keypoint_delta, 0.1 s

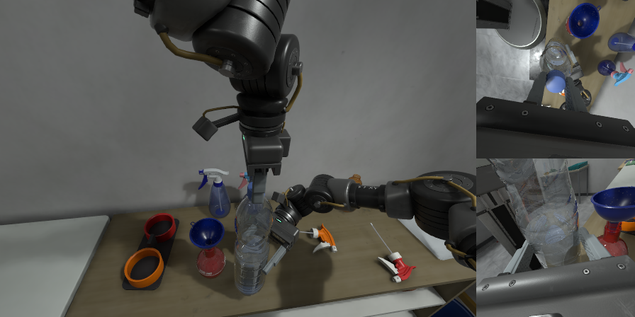R 37 478 282, -69 20 -70, -72 0 70, 77. L 33 255 279, 0 100 -2, -6 2 100, 31. Camera 629, 0 56 83, 100 0 0

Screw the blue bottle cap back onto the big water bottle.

R492498506516502497514499476 L499500499513499466491500532
